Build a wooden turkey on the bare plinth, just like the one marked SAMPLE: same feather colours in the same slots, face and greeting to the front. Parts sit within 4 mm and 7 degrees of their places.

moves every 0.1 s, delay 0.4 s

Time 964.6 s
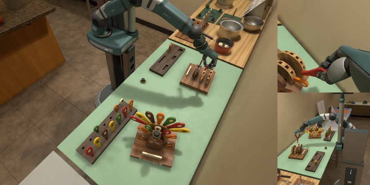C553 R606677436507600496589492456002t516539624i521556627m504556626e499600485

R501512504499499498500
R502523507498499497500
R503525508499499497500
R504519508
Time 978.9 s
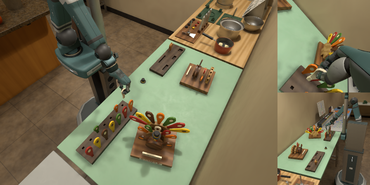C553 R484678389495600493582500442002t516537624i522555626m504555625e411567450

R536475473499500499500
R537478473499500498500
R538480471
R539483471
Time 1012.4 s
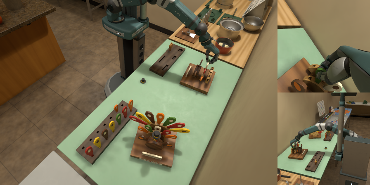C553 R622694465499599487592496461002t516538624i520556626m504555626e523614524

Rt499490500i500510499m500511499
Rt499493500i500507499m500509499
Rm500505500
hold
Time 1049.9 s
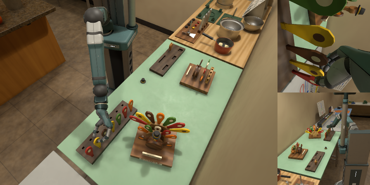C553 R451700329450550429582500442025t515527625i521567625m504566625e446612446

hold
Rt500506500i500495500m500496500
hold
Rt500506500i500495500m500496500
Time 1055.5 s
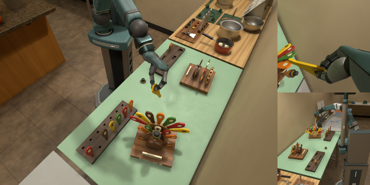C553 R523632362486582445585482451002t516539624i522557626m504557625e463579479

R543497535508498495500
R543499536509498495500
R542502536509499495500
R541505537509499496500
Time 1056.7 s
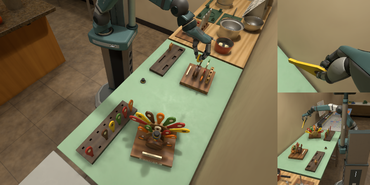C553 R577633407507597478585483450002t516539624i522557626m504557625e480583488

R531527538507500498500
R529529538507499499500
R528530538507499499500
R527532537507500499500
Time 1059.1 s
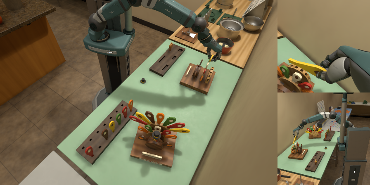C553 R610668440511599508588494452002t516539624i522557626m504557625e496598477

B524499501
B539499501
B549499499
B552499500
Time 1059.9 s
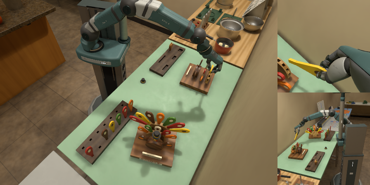C553 R603668414511599508588494453002t516539624i522557626m504557625e489598450

hold
hold
hold
hold
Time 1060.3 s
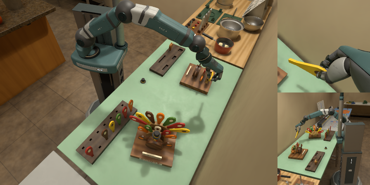C553 R600668405511599508588494453002t516539624i522557626m504557625e487598441

hold
hold
hold
R500502500 B500500500
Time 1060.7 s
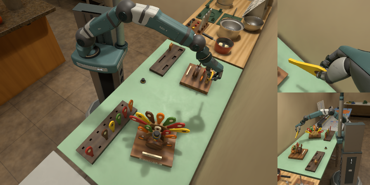C553 R601668405511599508588494453002t516539624i522557626m504557625e487598441

R500515502
R501529504
R502538505
R502540506500500499500
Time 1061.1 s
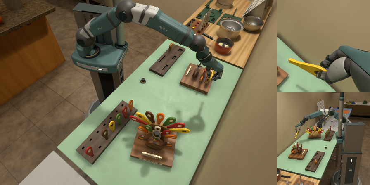C553 R601668406511599508588494453002t516539624i522557626m504557625e487598441

R502538507
R503532508500500499500
R504524509501500499500
R505517510
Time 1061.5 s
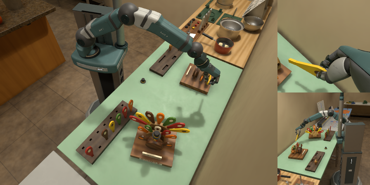C553 R602683407511599508588494453002t516539624i522557626m504557625e490602441

R503509507
R501502503500500500500
hold
hold
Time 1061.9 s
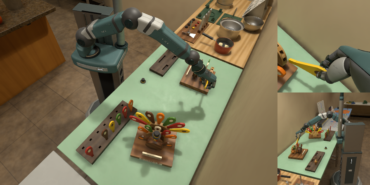C553 R603694411512599510588493453002t516539624i522557626m504557625e493607441

hold
R500500501
R501500502500499500500
R501501503
R501501503
R501501502
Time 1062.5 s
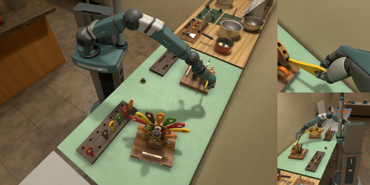C553 R604695412512599510588493454002t516539624i522557626m504557625e494608441

R502501502
R502501503
R502501504500500499500
R501502504
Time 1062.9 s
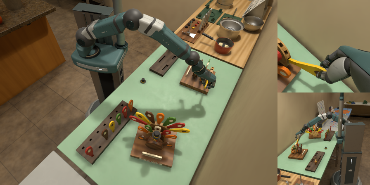C553 R604695413512599510589494454002t516539624i522557626m504557625e494608442

R502502504
R502502504500500500500
R502502504
R502502504500500500500
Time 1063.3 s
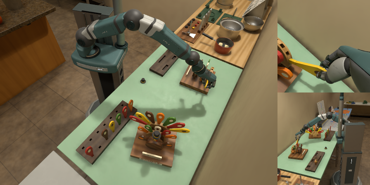C553 R605696414513599510589493455002t516539624i522557626m504557625e495609442

R502502504
R502503504500500500500
R502502504
R502502504500500500500
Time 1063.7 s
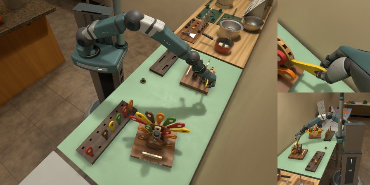C553 R606697416513599511589493455002t516539624i522557626m504557625e495610443

R502501504
R502501503500500500500
hold
hold
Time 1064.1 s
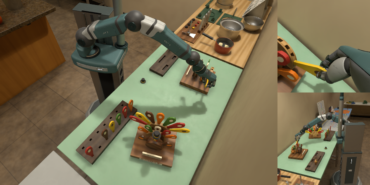C553 R607698418513599511589493455002t516539624i522557626m504557625e496611443

hold
hold
hold
hold
R500500501
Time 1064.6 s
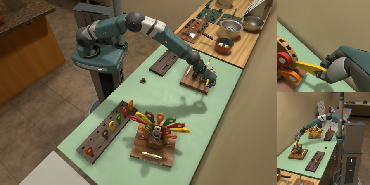C553 R608698418513599511589493455002t516539624i522557626m504557625e496611443

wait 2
Rt501510497i499494498m500497499
Rt501500500i500499500m500499500
Rt500498500i500502500m500502500
Rt500496500i500504500m500504500
Rt500490499i500510499m500511499
Rm500509500
Rt500494500i499505500m501504501
Ri499501500
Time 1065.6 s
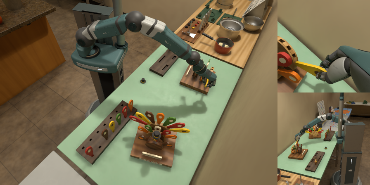C553 R608698418513599511589493455006t516536625i522558626m503558625e496611443

R498491498
R495475495499500500500
R487463488498500500500
R477462480497501500500
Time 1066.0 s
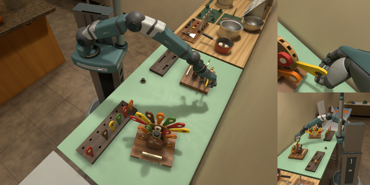C553 R608698419513599511589493455024t515528624i522567626m504567625e496612444

R469467472496501500500
R465473468495501501500
R463477466495501501500
R461480466494501501500
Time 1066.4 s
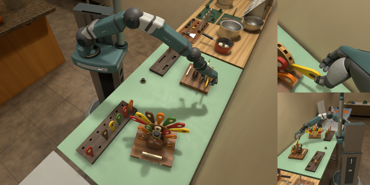C553 R604687415513599509589492455023t515527625i521566625m504566626e491602443

R459482466494501501500
R458484466494501501500
R457485466494501502500
R457487467493501502500
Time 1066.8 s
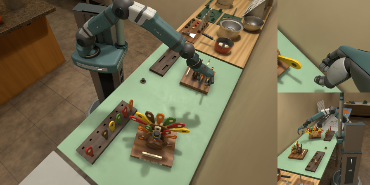C553 R589676401513599502588489455023t515527625i521566625m504566626e479589440

R456488468493501502500
R455490469493502503500
R454491469493502503500
R453492469493502503500
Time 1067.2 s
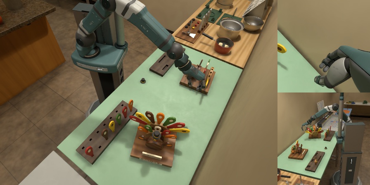C553 R571669387512599492588486454023t515527625i521566625m504566626e467581439

R452494470493502503500
R452495472493502504500
R451496472492502504500
R450498473492502505500
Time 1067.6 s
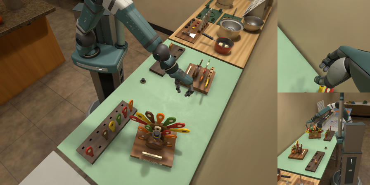C553 R552665374509598481587483454023t516527625i521566625m504566626e457575439

R450500474492502505500
R450502475492502505500
R449504475493503506500
R449505476493503506500
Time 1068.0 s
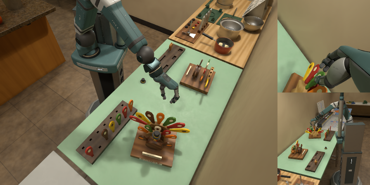C553 R532663362504595470587482453023t516527625i521566625m504566626e447571440

R449507476492503506500
R449509477492503507500
R449512477492503508500
R450514478493503508500
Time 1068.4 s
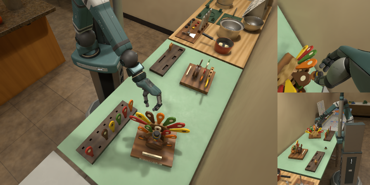C553 R511664352495592460586483452023t516527625i521566625m504566626e441569440

R450517478493503508500
R451519478493503508500
R451521478494503508500
R452522478494504508500
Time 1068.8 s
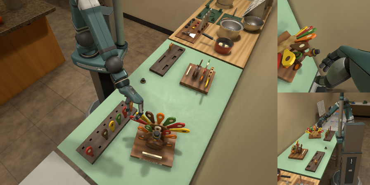C553 R490668342485585450586486451023t516527625i521566625m504566626e437569438

R453525479494504508500
R455526479495503508500
R458526480496503508500
R462524482496503507500
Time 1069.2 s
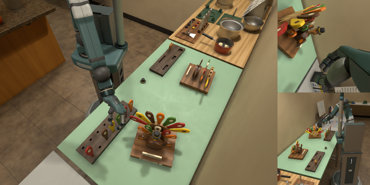C553 R469676333473578443585491448023t516527625i521566625m504566626e435571430

R472518487497502505500
R486508494
R496502498
hold
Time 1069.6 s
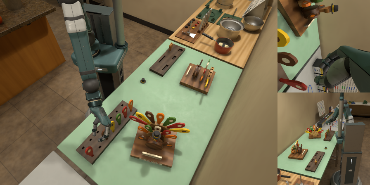C553 R451687324462570440583497444023t516527625i521566625m504566626e433577418

R499500500500500500500
hold
R500502500t500499500i500501500m500501500
R497513495
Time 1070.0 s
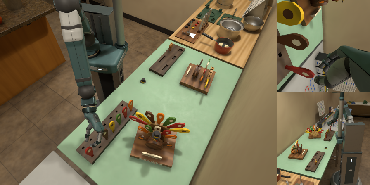C553 R446690321459568439582499443023t516527625i521566625m504566626e432579416

R494524490500501501500
R493528489
R494523492500501501500
R496512497
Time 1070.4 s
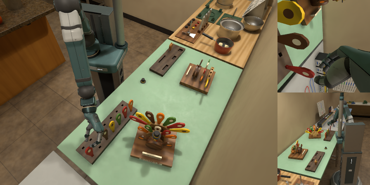C553 R445691321459568439582499443024t515527625i521567625m504566626e432580414

R499503499
hold
hold
Rt500506500i500495500m500494500
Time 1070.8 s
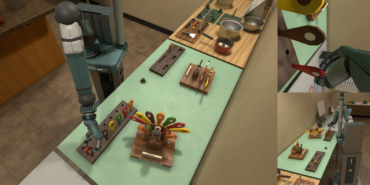C553 R443701317457567440581500442025t515527625i521567625m504567626e433587406

hold
Rt500506500i500495500m500494500
Rt500505500i500495500m500494500
Rt500505500i500495500m500494500
Rt499505500i500495500m500494500
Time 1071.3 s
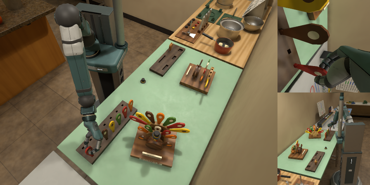C553 R443702317457567440581500442017t516531625i521564625m504562626e433587406

Rt499505500i500494500m500494499
Rt500500499i500494500m500499499
Rt500505498i500497499m500497498
Rt501514495i499494497m500495497
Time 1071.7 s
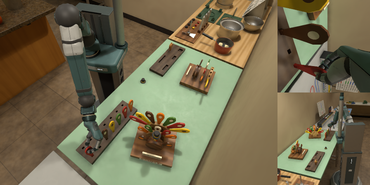C553 R443702317457567440581500442006t515536625i521558626m504556626e433587406

Rt502522492i499491495m500493497
Rt502522492i499489495m500493497
R500498500i499488495
R500494500m501492496
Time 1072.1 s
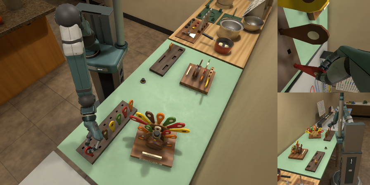C553 R443702317457567440581500442004t515536625i521555626m504554625e433587406

R500490500
R500486500
R500482500
R500479500
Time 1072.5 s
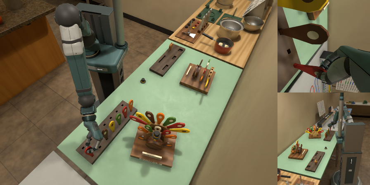C553 R443701317457567440581500442002t515538624i521556625m504555626e432586407

R500482500
hold
hold
hold
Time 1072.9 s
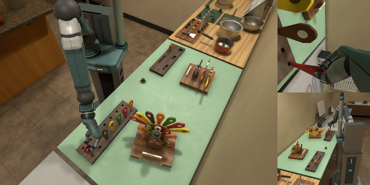C553 R443693317457567440581500442002t515538624i521556625m505555626e432582412

hold
hold
Rt503519493
hold
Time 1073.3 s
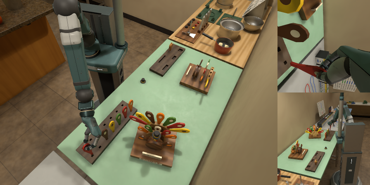C553 R443691317457567440581500442002t515538624i521556625m505555626e431581413

hold
Rm500492497
hold
Rt501520493
hold
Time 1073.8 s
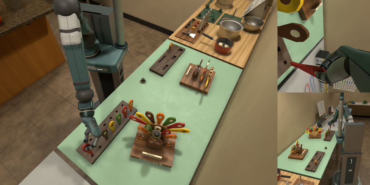C553 R443691317457567440581500442002t516538624i521556625m505555625e431581413

hold
hold
R508485502500499499500
R518469503501498498500
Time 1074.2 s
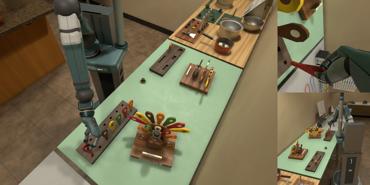C553 R443691317457567440581500442002t515538625i521556625m504554626e431581413

R527461505502497497500
R533460506503496496500
R537461506503496496500
R539462507504496496500
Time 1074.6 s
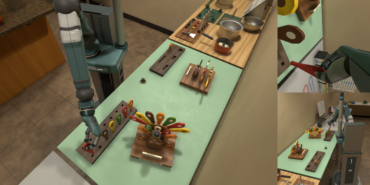C553 R446685318459568439582499443002t515538625i521556625m504554626e432578418

R541463508504496496500
R543465509504496495500
R544467511504496495500
R545469512504496496500
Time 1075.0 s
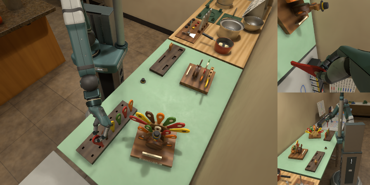C553 R461668320466573441585497448002t515538625i521556625m504554626e433572429

R545470513504495496500
R546472514505496496500
R548474515505496496500
R548476517505496496500
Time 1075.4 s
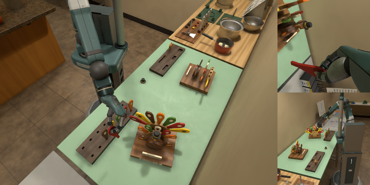C553 R480654325475578443588494453002t515538625i521556625m504554626e435569436

R548479519505495496500
R549481520505495496500
R549484522505496496500
R550486523506496497500
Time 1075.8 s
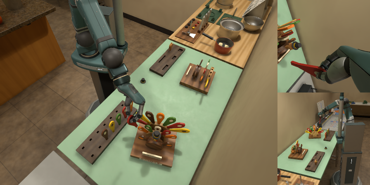C553 R499643331483584448591493458002t515538625i521556625m504554626e438569438

R549489525506495497500
R549491527505496497500
R549495528505496497500
R548497529506496498500
